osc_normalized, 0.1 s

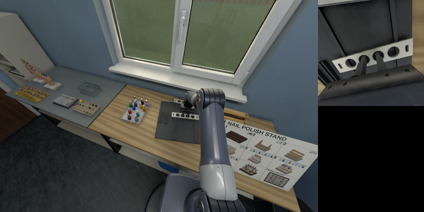R 638 159 31, 0 0 -100, 18 -98 0, 29. Base. Camera 16 180 810, 63 21 -75, 32 -95 0

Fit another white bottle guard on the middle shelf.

[0.000, -0.004, -0.002, 0.000, 0.000, 0.000, 1.00, 0.000, 0.000, 0.000]
